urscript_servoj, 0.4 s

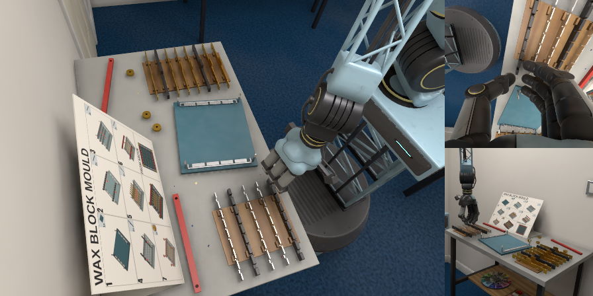R joints 24 21 35 143 -39 20 44, 462 53 913, 7 0 -100, 100 3 7, 12, tips 0 -19 175, 30 16 178, 0 16 178, -30 16 178. Torso joints 505. Camera 836 243 1610, -32 -40 -86, -88 46 11
servoj([0.4119, 0.3596, 0.6055, 2.4956, -0.6745, 0.3472, 0.7607])
rq_move(236)
set_thumb([0.000, -0.019, 0.175])
set_index([0.030, 0.016, 0.178])
set_middle([0.000, 0.016, 0.178])
set_ring([-0.030, 0.016, 0.178])
set_torso([0.505])

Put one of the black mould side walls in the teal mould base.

servoj([0.2038, 0.4370, 0.5847, 2.4435, -0.8327, 0.3667, 1.2541])
rq_move(231)
set_thumb([0.000, -0.020, 0.176])
set_index([0.030, 0.018, 0.178])
set_middle([0.000, 0.018, 0.178])
set_ring([-0.030, 0.018, 0.178])
